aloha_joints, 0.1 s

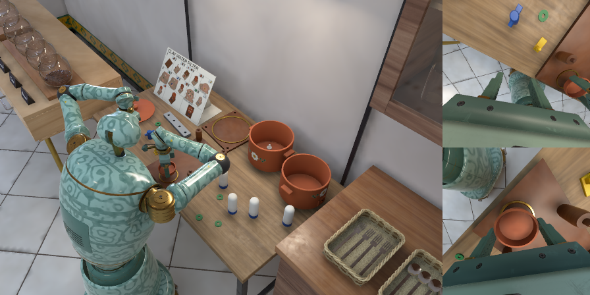R joints 106 9 -85 116 -133 119 -73, 408 21 84, 0 0 -100, 65 76 0, 84. L joints 139 66 -97 134 -109 117 33, 423 259 182, 0 0 -100, 8 -100 0, 54. Torso joints 112. Base. Camera -324 -934 1429, 53 45 -72, 63 -77 -1
[2.428, 1.150, -1.698, 2.334, -1.899, 2.036, 0.582, 0.49, 1.858, 0.155, -1.476, 2.032, -2.323, 2.076, -1.267, 0.77, 0.112, 0.000, 0.000, 0.000]

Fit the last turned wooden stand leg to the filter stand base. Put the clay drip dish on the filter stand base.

[2.428, 1.150, -1.698, 2.334, -1.899, 2.036, 0.582, 0.49, 1.820, 0.160, -1.518, 2.024, -2.356, 2.035, -1.257, 0.63, 0.112, 0.000, 0.000, 0.000]
